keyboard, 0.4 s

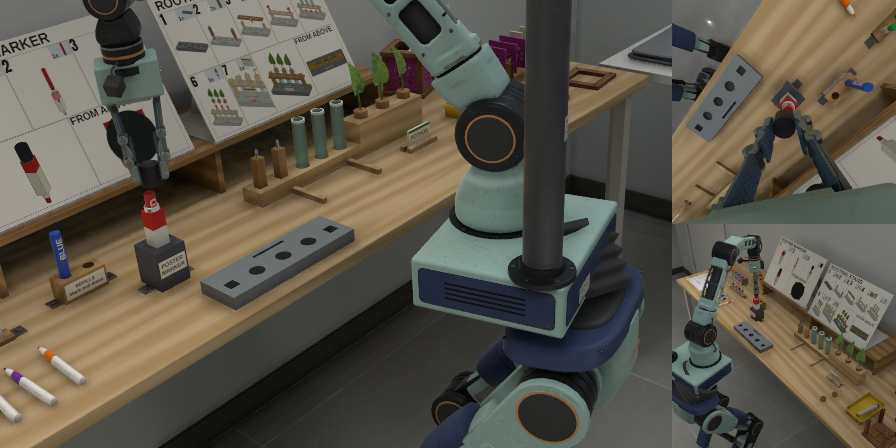R -349 583 1351, 3 100 1, -97 3 -24, 30. Base. Camera 1572, -4 47 88, 100 8 0

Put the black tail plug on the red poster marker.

> a5 s5 q1 x11
